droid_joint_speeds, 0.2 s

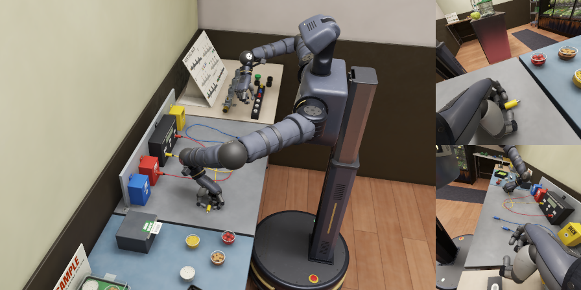R joints 62 81 -70 120 122 -65 -32, 339 -239 979, -38 15 -91, 37 93 0, 14, tips 17 26 107, 17 68 107, 6 44 74, -10 40 66, -21 39 60. L joints 92 48 -125 92 -79 97 50, 403 388 856, 1 41 -91, 100 2 2, 14, tips 17 -27 106, 17 -67 107, 7 -43 74, -10 -40 66, -22 -39 59. Torso joints 706. Base. Camera 144 1410 1985, 17 -77 -61, -98 -21 0

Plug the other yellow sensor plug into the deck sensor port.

[0.00, 0.00, 0.00, 0.00, 0.00, 0.00, 0.00, 0.85, 0.000, 0.000, 0.000, 0.000, 0.000, 0.000, 0.000, 0.000, 0.000, 0.000, 0.000, 0.000, 0.000, 0.000, 0.000, 0.00, 0.00, 0.00, 0.00, 0.00, 0.00, 0.00, 0.92, 0.003, -0.022, -0.001, 0.000, 0.021, 0.003, 0.000, 0.000, 0.000, 0.000, 0.000, 0.000, 0.000, 0.000, 0.000, 0.000, 0.000, 0.000, 0.00]
